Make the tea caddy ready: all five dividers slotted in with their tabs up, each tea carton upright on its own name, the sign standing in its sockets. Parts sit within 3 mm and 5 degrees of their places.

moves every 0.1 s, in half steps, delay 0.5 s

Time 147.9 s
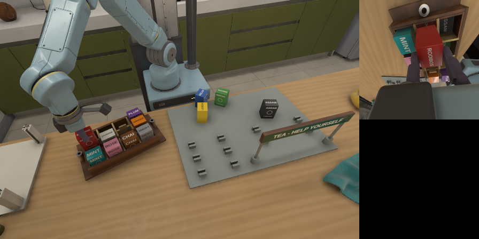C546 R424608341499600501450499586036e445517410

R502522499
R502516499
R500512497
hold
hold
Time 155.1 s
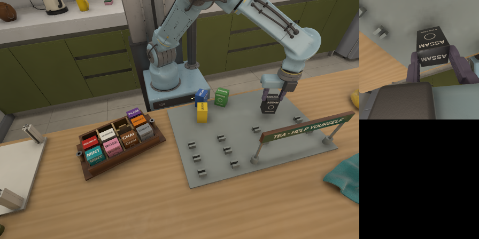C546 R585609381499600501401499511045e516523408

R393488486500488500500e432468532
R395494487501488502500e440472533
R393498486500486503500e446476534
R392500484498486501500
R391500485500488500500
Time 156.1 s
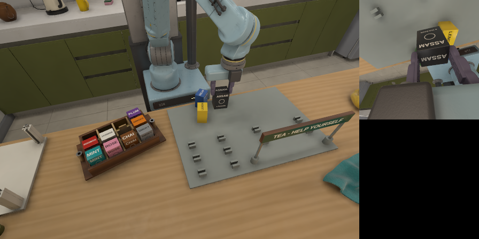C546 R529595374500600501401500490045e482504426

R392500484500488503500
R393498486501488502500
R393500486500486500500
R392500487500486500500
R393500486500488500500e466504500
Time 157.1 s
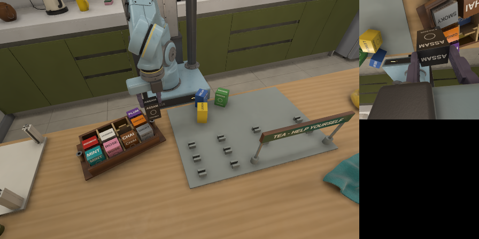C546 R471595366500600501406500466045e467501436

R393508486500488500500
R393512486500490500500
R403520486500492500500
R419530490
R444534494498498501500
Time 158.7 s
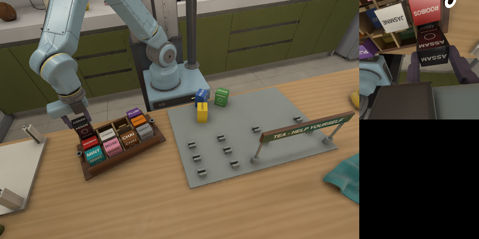C546 R420605359500600500413500450045e441511426

R500540500
R500538500
R502532499
R500522500
R500514500
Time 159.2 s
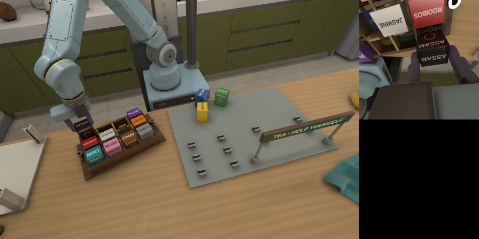C546 R420612360500600500413500450045e440512423

R500508500
hold
hold
R498500501499500498510
R500500500499500498508
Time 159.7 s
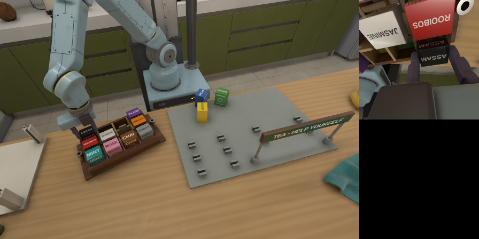C546 R420618359500600500413500450045e437515420

hold
hold
R500498500
R501488502e499498508
R505476504e503492515
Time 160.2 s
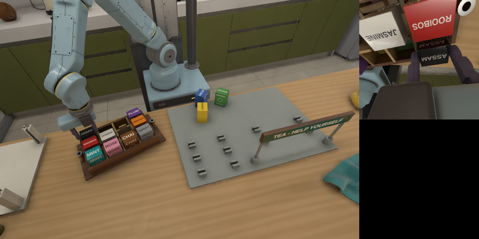C546 R420619359500600500413500450054e437515420

R516462508
R531452512501498502500
R559456524501494502500
R585468532500492500497
R600480539502490499500
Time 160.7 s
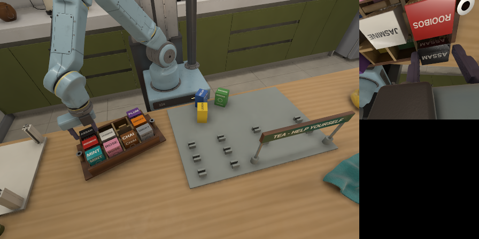C546 R421616360500600500413500450053e437514422

R601488540502486499500
R601492540500486500500
R604496541500486500500
R604500541502486499500
R601500540502486499496
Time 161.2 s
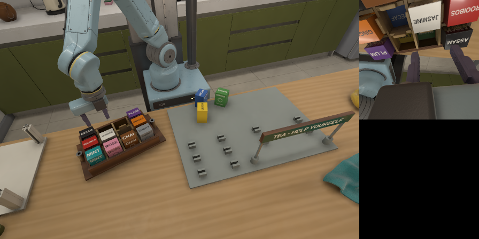C546 R438607367500600500416500445050e450506431

R601500540500484500500
R601500540500484500497
R603500539500486497500
R603500539500486497500
R601500540500486500500
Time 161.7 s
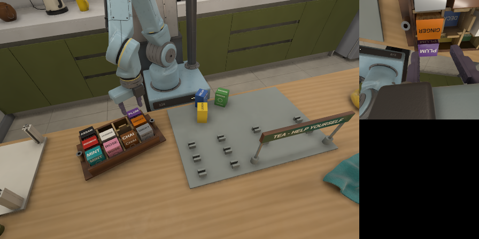C546 R466606378500600500424500435048e465501439

R601500540500486500500
R603500539500486500500
R603500539502486499500
R604502541502486499500e509504479
R603504539500486500500e507506465
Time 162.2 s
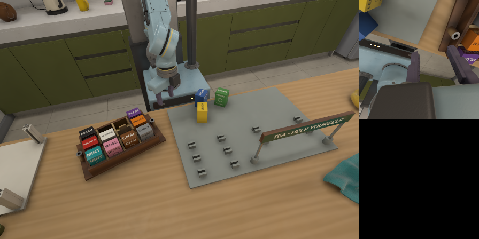C546 R496605390499600500435499424045e475499446

R601506538499486498500
R600510539500486497500
R589518534502490499500
R574524528
R547524518
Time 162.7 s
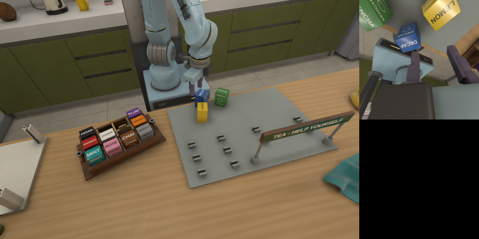C546 R524606401499600500446499416045e479499442

R520522508
R506514501
hold
hold
hold
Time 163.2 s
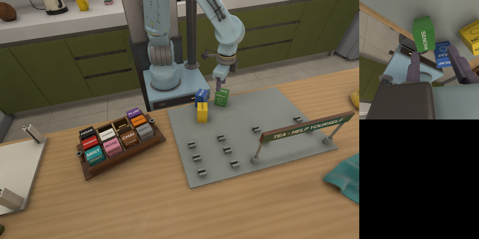C546 R542611408499600500451500413045e487503429

R500506500
R500514500
R499522498
R499528498
R499524498
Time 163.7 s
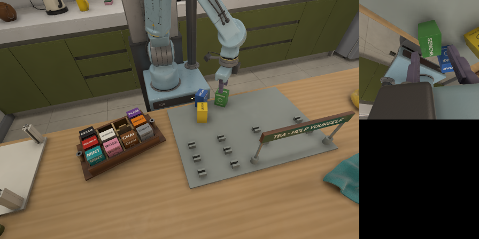C546 R543612408499600500451500413045e488504427

R498516497
R499508498
hold
hold
hold
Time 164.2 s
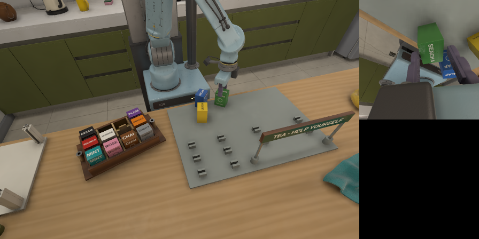C546 R543618408499600500451500413045e491506423

R500500500500500500490
hold
hold
R500500500500500500496
hold
hold
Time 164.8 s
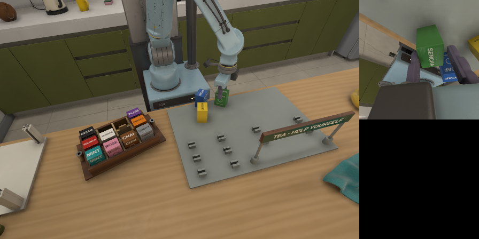C546 R543619408499600500451500413043e491507422

R500494500
R500484500
R498468501
R497448500
R483434493500502500500
R461426484500506500500
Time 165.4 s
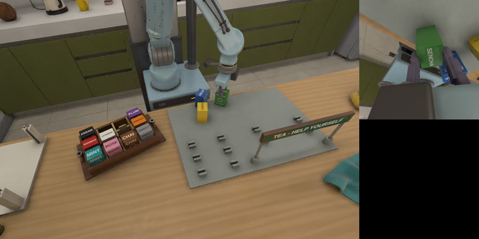C546 R543619408499600500451500413036e491506423

R440434475500518500500
R425454468500532500500
R420476464500542500500
R417490464500548500500
R417496464498550501500
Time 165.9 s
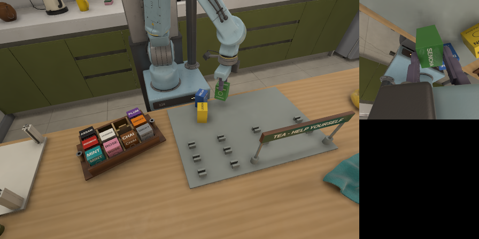C546 R540606407499600500450500414036e484501437

R415500465500550503500
R415500465501550502500
R417500464500550500500
R417500464498548501500
R417500464498548501500
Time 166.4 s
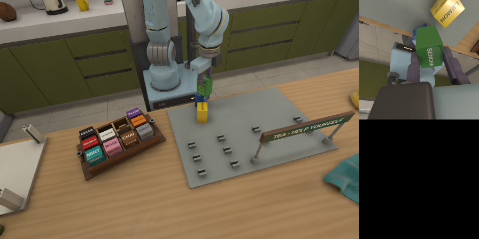C546 R519597398500600500423500436036e481498452

R417500464500548500500
R418500465500548500500
R418500465500550500500
R418500465501550502500
R417500464501550502500
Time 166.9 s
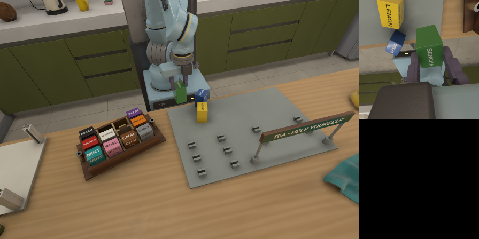C546 R497597388500600500403500477036e478498451

R420500464498548501500
R418498465498548501500e462508471
R415500465500550500500
R415500465500550500500
R420500464500548500500
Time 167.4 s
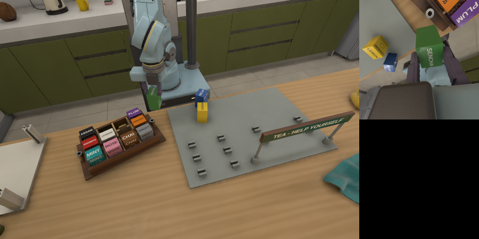C546 R474597379500600501403499524036e471499444

R418502465500548500500
R417508464500546500500
R421514466500538503500
R433522472500524503500
R453526480500512500500
